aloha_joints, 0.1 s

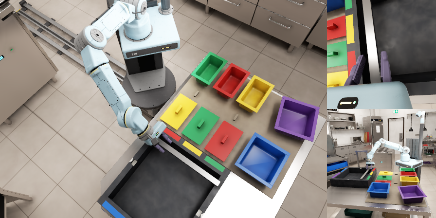R joints -145 -66 -131 78 -6 20 114, 782 -6 100, 58 51 -64, 65 -76 -1, 38. Torso joints 558. Camera 1095 -10 1081, -45 4 -89, 20 98 -6
[-2.539, -1.145, -2.292, 1.355, -0.104, 0.355, 1.986, 0.53, 0.558]

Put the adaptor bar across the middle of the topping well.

[-2.543, -1.138, -2.297, 1.361, -0.107, 0.359, 1.986, 0.45, 0.558]
